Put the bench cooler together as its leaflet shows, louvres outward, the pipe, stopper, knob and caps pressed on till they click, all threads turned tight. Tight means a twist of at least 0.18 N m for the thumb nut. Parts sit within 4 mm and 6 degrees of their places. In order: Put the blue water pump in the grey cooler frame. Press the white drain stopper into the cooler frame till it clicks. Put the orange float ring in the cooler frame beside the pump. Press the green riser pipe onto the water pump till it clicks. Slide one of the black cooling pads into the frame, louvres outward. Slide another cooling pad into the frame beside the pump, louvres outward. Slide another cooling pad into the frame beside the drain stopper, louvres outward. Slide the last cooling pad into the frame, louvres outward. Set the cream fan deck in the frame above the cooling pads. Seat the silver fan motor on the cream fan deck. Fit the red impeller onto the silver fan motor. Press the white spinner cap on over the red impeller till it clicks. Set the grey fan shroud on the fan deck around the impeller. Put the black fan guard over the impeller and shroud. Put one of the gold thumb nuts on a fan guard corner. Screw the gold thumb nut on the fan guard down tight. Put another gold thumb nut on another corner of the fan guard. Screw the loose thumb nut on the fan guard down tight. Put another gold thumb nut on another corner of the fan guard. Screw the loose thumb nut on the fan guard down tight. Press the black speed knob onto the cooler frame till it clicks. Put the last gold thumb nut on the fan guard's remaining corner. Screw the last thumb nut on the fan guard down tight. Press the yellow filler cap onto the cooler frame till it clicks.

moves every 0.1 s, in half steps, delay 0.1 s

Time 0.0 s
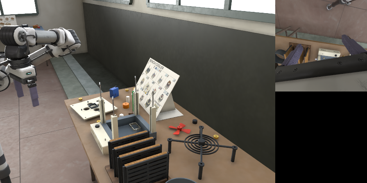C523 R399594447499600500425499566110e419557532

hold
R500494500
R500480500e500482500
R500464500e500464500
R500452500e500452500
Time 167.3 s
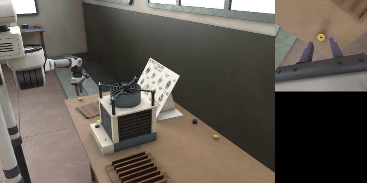C523 R396671633501600498480499402043e360594553

hold
R502510499
R502522499
R502538499
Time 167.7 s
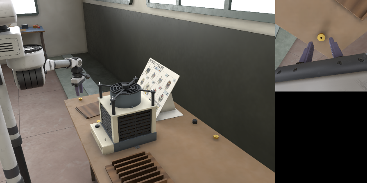C523 R396673633501600499480499402043e361595553

R500546500
R500542500
R500528500502498499471
R500514500
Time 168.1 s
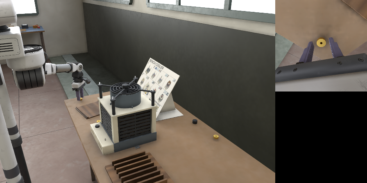C523 R396681633501600499480499402043e363599553

R500504500500500500500
hold
hold
hold
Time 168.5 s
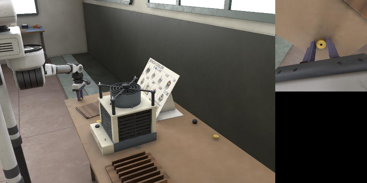C523 R396682633501600499480499402025e363599553

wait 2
R500498500
R500488500500498500500
R502474499500496500500
R510456490500490500500e479486496
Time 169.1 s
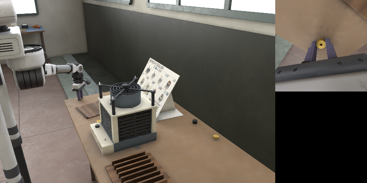C523 R396680633501600499481499402025e362598553

R521442481500482500500
R538434465500470500500
R554432450500460500500
R566438438499452498500
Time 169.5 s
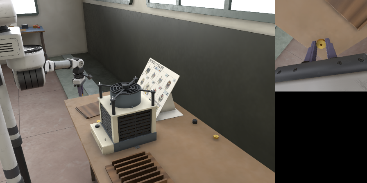C523 R402668628501600499497500400025e356593551

R570442434499446498500
R574446432497442500500
R574446432498438501500
R572444433499436498500e502488503
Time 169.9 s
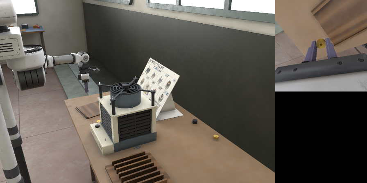C523 R416656614501600499535499406025e353588551

R569442436499434498500
R563440438499432498500
R560438440498432501500
R557434443498434501500
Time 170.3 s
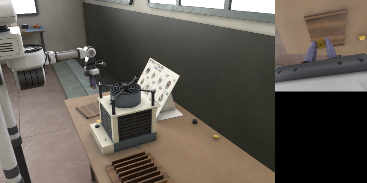C523 R429644601501600499574499432025e354585552

R555432444500434500500
R552430444499434498500
R549432439499432498500
R544432433500432500500
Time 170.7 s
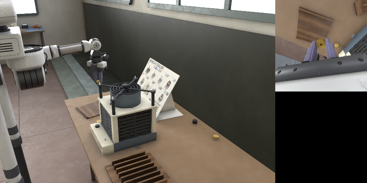C523 R440629589501600499596499473025e358578554

R537434425500434500500
R530438415498434501500e508442501
R524444407497434500500e503434498
R519450401499438498500
